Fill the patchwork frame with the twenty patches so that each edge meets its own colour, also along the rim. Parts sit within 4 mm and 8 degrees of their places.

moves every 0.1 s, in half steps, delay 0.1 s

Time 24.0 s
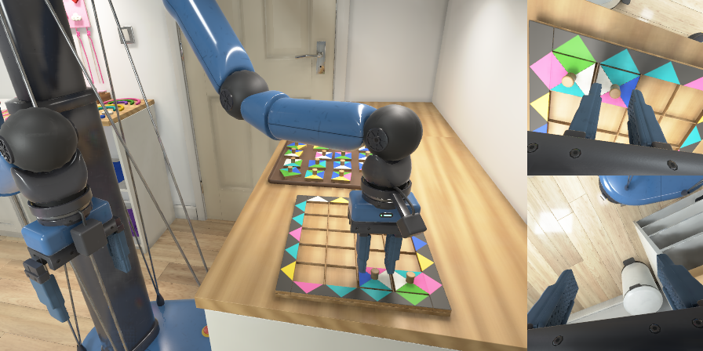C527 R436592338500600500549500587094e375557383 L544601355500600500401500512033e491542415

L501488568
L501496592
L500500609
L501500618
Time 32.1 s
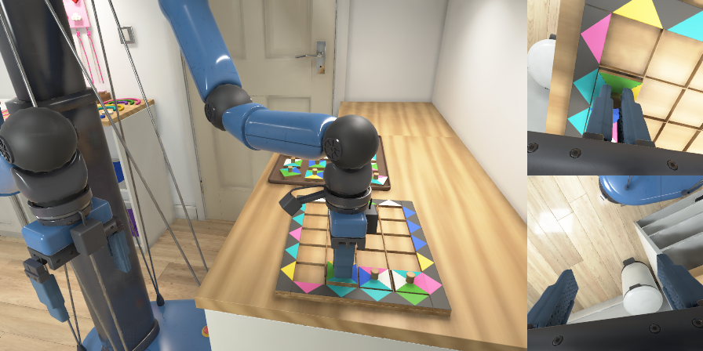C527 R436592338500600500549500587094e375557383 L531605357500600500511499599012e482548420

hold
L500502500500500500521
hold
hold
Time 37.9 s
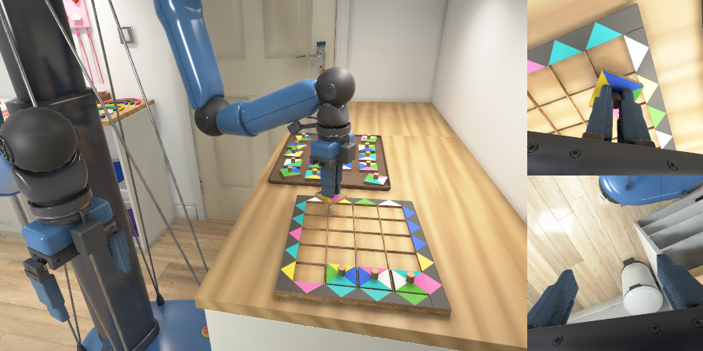C527 R436592338500600500549500587094e375557383 L534597406500600501572499569012e470561448

L461498385497554499500
L461498385498554501500
L462500391498550501500
L467500403498544501500
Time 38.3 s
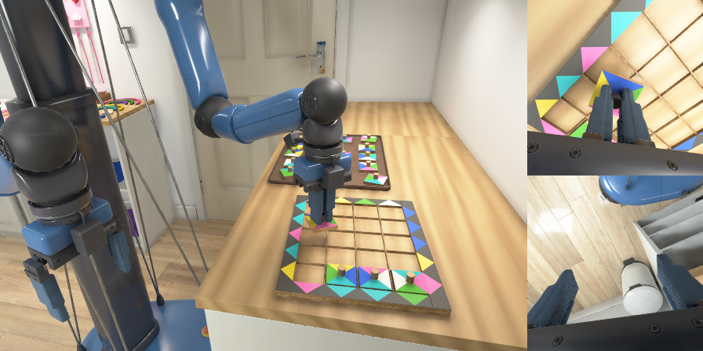C527 R436592338500600500549500587094e375557383 L525597381500600501594499534012e472558437

L473504420498536501500
L479512437499528498500
L486524459499518498500
L493532478498510501500
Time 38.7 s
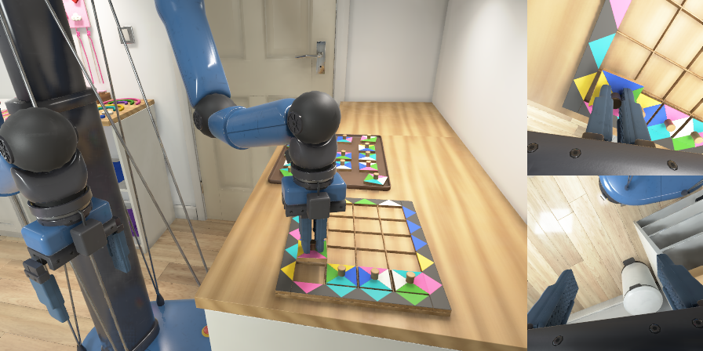C527 R436592338500600500549500587094e375557383 L519598363501600501600499506012e474554427

L497522492498506501500
L499508498
hold
hold
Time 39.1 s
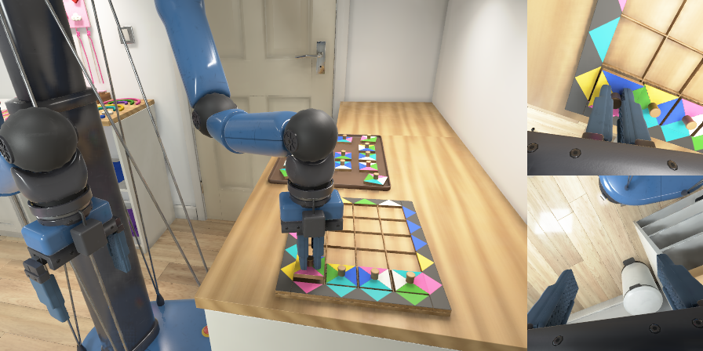C527 R436592338500600500549500587094e375557383 L518603360501600500600499501012e474554426

L500504500
L502510499
L501510497
L498504497
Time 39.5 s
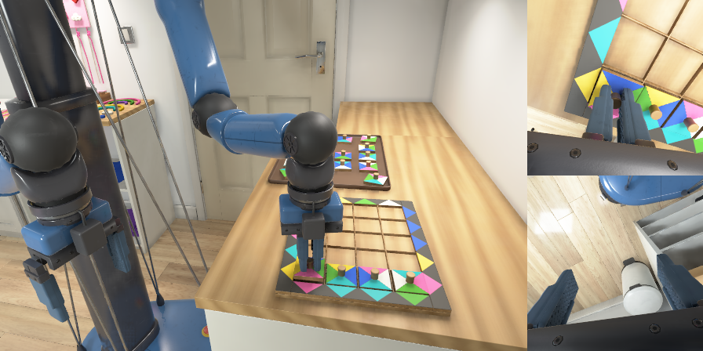C527 R436592338500600500549500587094e375557383 L518604360500600500600500501012e474554426

L496504498
L498508501
hold
L500502500500500500521
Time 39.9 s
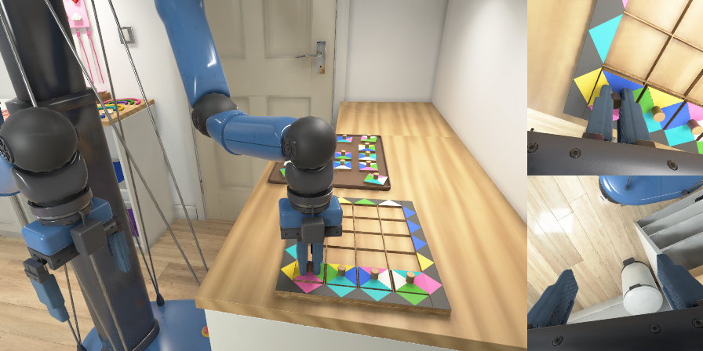C527 R436592338500600500549500587094e375557383 L517606359501600500600499501012e474554426

hold
hold
L500500500
hold
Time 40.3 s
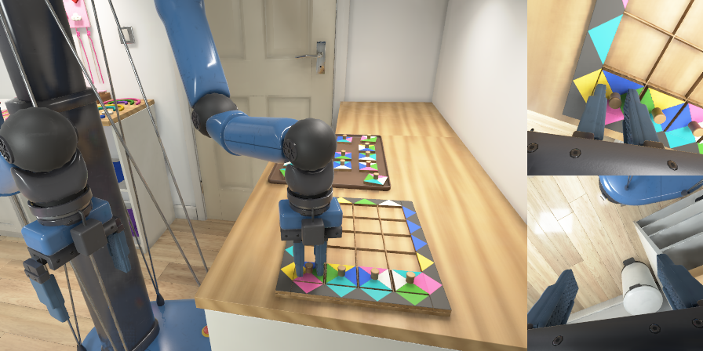C527 R436592338500600500549500587094e375557383 L517606359500600500600500501024e474554426

hold
L500496500
L500482500
L501468502
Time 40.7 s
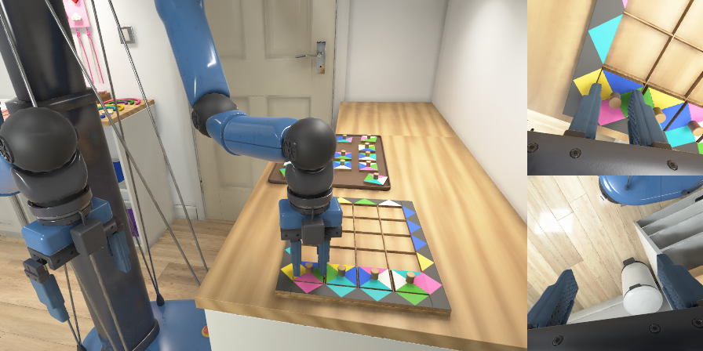C527 R436592338500600500549500587094e375557383 L517606359500600500600500501033e474554426

L500466512
L503470527
L508480547
L511488566
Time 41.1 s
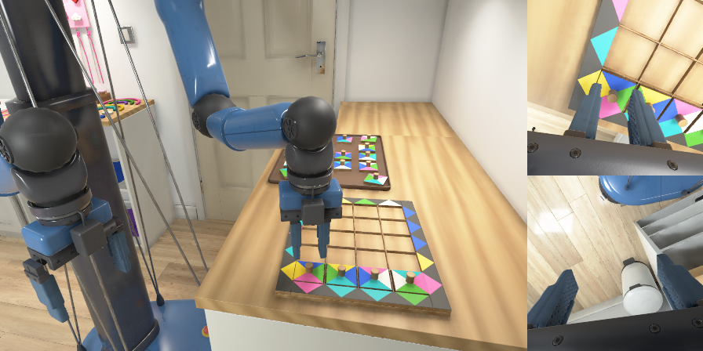C527 R436592338500600500549500587094e375557383 L518599363501600500600499501033e473555427

L513496589
L517500605500502500500
L518500614
L518500619502502499500
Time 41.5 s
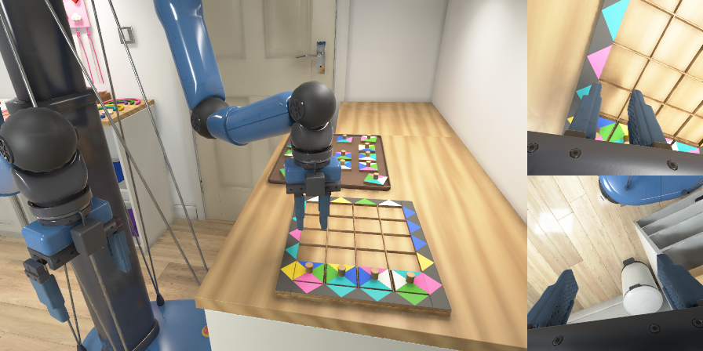C527 R436592338500600500549500587094e375557383 L521598384501600499600499500033e470559439

L518500619
L518500619
L519500620501502502500
L519500620
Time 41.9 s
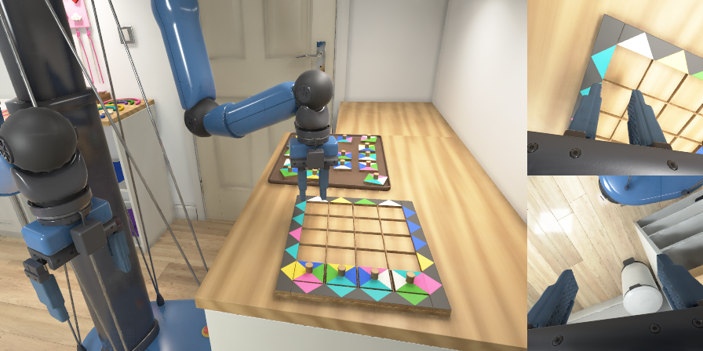C527 R436592338500600500549500587094e375557383 L525598411501600499600499499033e462562452

L519502620502502499500
L519502620
L518500614502502499500
L517500603
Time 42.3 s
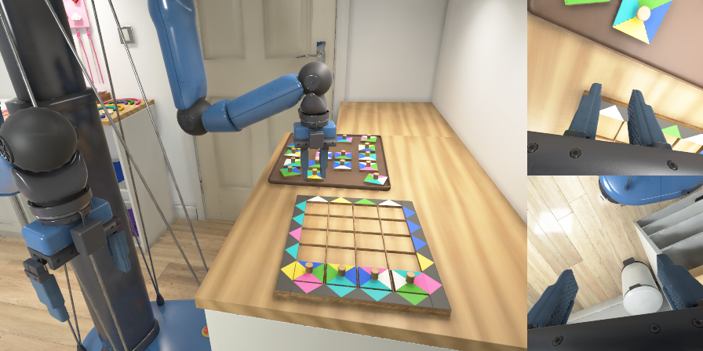C527 R436592338500600500549500587094e375557383 L529598437500600499600500498033e456563458

L515504583
L512508564
L509516544
L506522525
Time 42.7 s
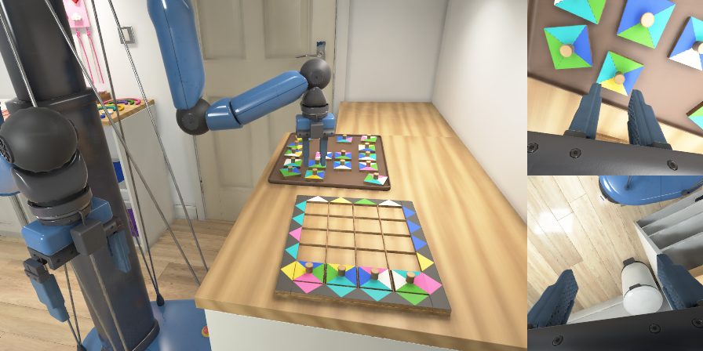C527 R436592338500600500549500587094e375557383 L532599454500600499600500497033e455563459

L502516511
hold
hold
L500500500500502500500
hold
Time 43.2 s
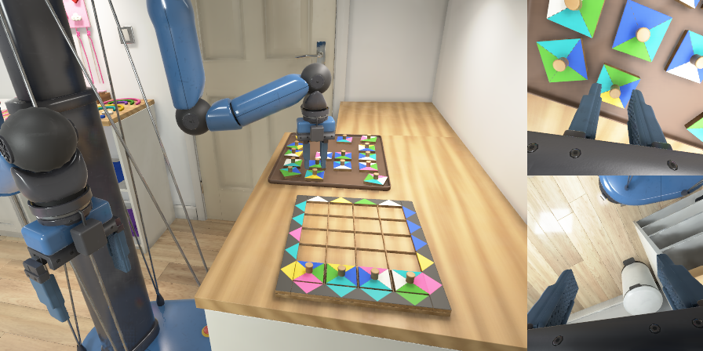C527 R436592338500600500549500587094e375557383 L533602456501600500600499497033e455563459

hold
L500514500
L500530500
L500528500
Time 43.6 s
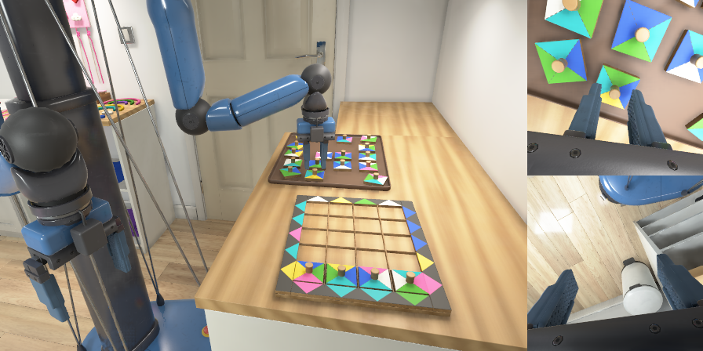C527 R436592338500600500549500587094e375557383 L533603456501600500600499497033e455563459

L500516500500500500473
hold
hold
hold
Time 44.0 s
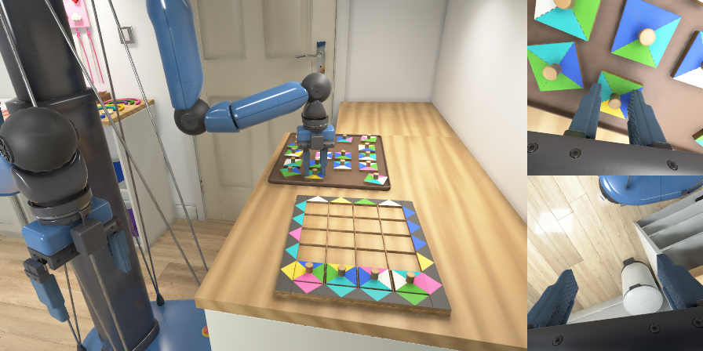C527 R436592338500600500549500587094e375557383 L533607456500600500600500497033e454563459

hold
hold
L500496500
L500480500
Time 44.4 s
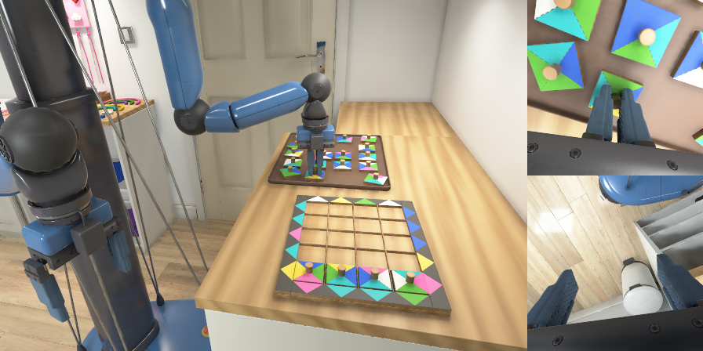C527 R436592338500600500549500587094e375557383 L533607456500600500600500497012e454563459

L501462497500498500500
L502460489500494500500
L507464477500488500500
L513474456500478500500
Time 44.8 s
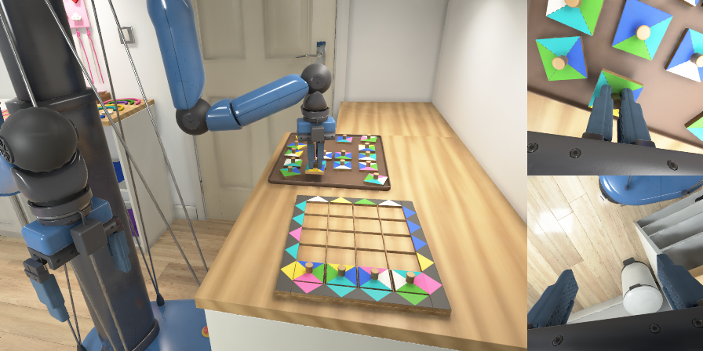C527 R436592338500600500549500587094e375557383 L533601455501600500600499499012e455563459

L519486436500470500500
L526494417500460500500
L529498404500450500500
L532500393498444501500
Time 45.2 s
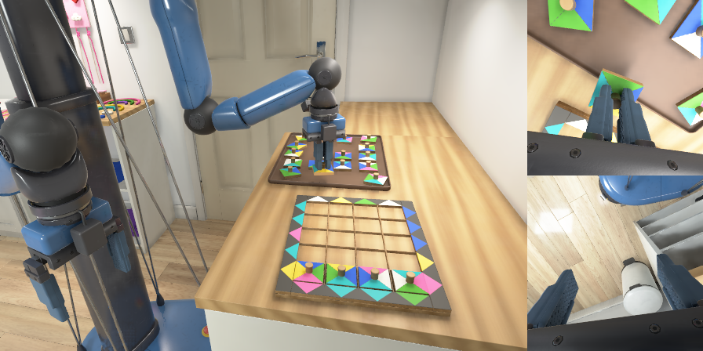C527 R436592338500600500549500587094e375557383 L537597442501600501598499522012e462562457

L534500389498444501500
L534498386499444498500
L534498386499442498500
L534500389498442501500
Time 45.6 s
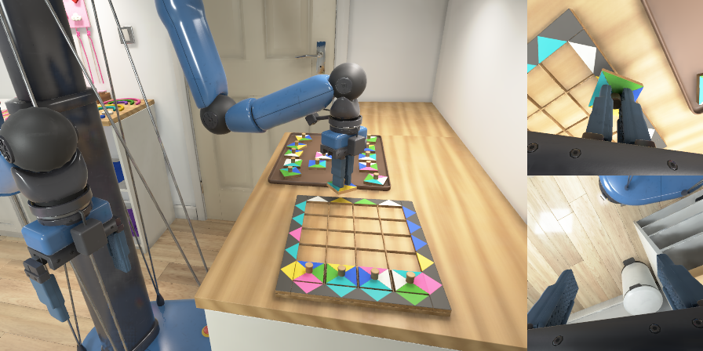C527 R436592338500600500549500587094e375557383 L544597417501600501580499560012e474560449

L534500389497442499500
L534498386499442498500
L534498386499442498500
L533500394499446498500
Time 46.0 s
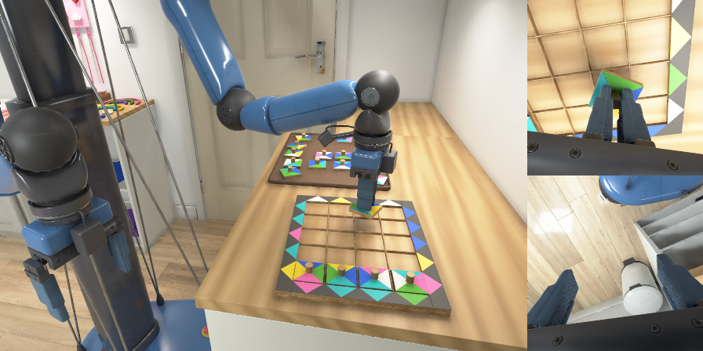C527 R436592338500600500549500587094e375557383 L551597395500600501551499586012e486553436

L530500405497452499500
L525504420497460499500
L519510441500468500500
L513524464500478500500
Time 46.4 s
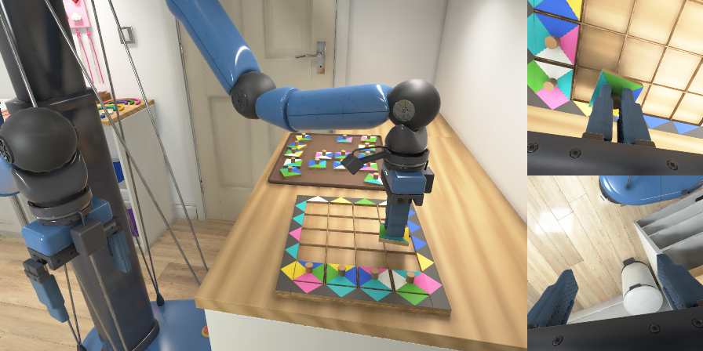C527 R436592338500600500549500587094e375557383 L558598371500600501511499599012e497542422

L508534479499488498500
L504524491
hold
hold
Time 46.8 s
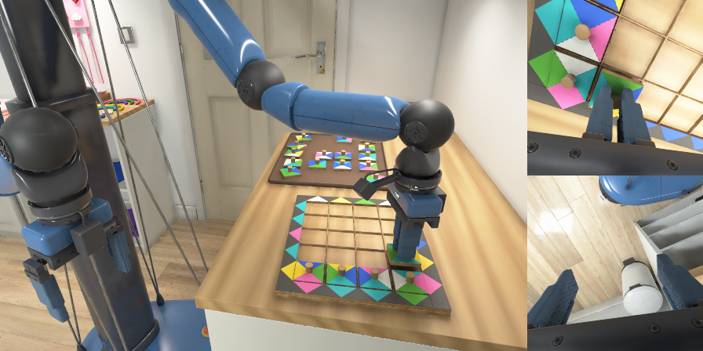C527 R436592338500600500549500587094e375557383 L559603365500600501499499600012e500537417

hold
hold
L500506500
L500512500
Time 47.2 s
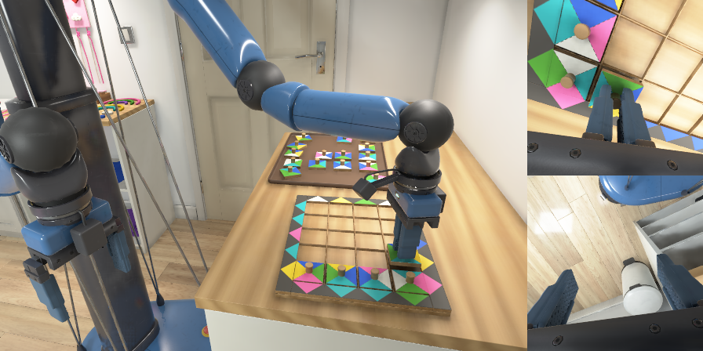C527 R436592338500600500549500587094e375557383 L559603365500600501500499600012e500537417

L502510499
L504504500
L503504501
L500506500
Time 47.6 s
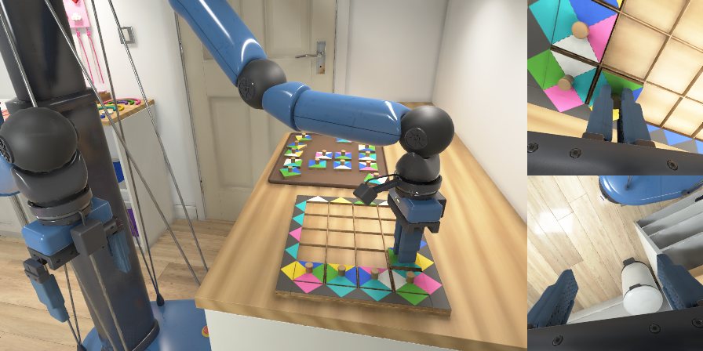C527 R436592338500600500549500587094e375557383 L560605365500600501500499600012e500537417

hold
L500502500500500500521
L500502500
hold
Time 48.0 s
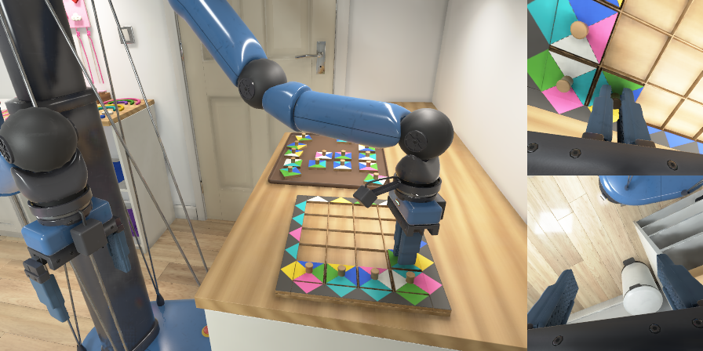C527 R436592338500600500549500587094e375557383 L560606365500600501500499600012e500536417

hold
hold
hold
L500498500
L500484500
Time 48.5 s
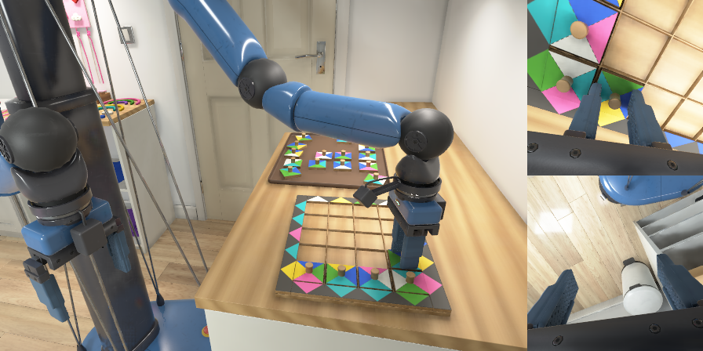C527 R436592338500600500549500587094e375557383 L560606365500600501500499600033e500536417

L499468503
L500464512500502500500
L503470527500504500500
L505480549500508500500
